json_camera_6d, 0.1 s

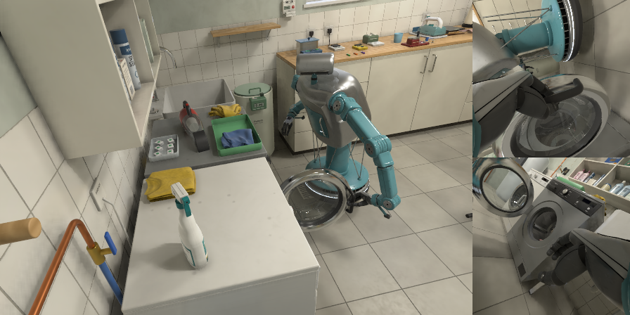R 385 -183 2206, -17 97 16, -56 4 -83, 40, tips 15 20 125, 21 74 126, 4 74 125. L 618 254 1556, -79 45 41, -12 55 -83, 0, tips 15 -45 122, 22 -55 126, 5 -46 122. Base. Camera 1555, -10 -84 -53
{"right": {"position": [0.385, -0.183, 2.206], "rotation": [0.813, 0.234, -0.533, -0.556, 0.039, -0.830], "gripper": 0.040, "thumb": [0.015, 0.020, 0.125], "index": [0.021, 0.074, 0.126], "middle": [0.004, 0.074, 0.125]}, "left": {"position": [0.618, 0.254, 1.556], "rotation": [0.598, 0.704, 0.382, -0.121, 0.551, -0.826], "gripper": 0.000, "thumb": [0.015, -0.045, 0.122], "index": [0.022, -0.055, 0.126], "middle": [0.005, -0.046, 0.122]}, "base": [0.000, 0.000, 0.000]}

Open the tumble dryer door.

{"right": {"position": [0.385, -0.183, 2.206], "rotation": [0.813, 0.234, -0.533, -0.556, 0.039, -0.830], "gripper": 0.040, "thumb": [0.015, 0.019, 0.125], "index": [0.021, 0.074, 0.126], "middle": [0.004, 0.074, 0.125]}, "left": {"position": [0.616, 0.256, 1.554], "rotation": [0.606, 0.697, 0.383, -0.096, 0.542, -0.835], "gripper": 0.000, "thumb": [0.019, -0.068, 0.110], "index": [0.019, -0.032, 0.115], "middle": [0.005, -0.044, 0.120]}, "base": [0.000, 0.000, 0.000]}
